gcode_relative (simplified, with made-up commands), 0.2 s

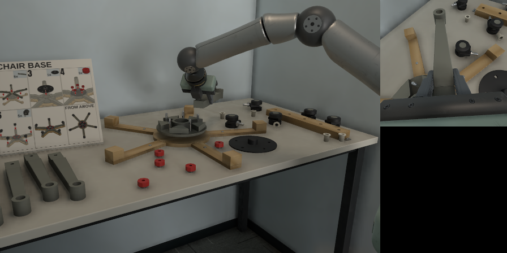R 741 -90 131, 19 -69 -70, -97 -26 0, 36. Camera 75 974 427, 54 -79 -30, -82 -57 1

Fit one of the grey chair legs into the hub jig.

G91 G1 X53.2 Y-14.0 Z-1.1 A-1.8 B-0.3 C7.1 S25.7
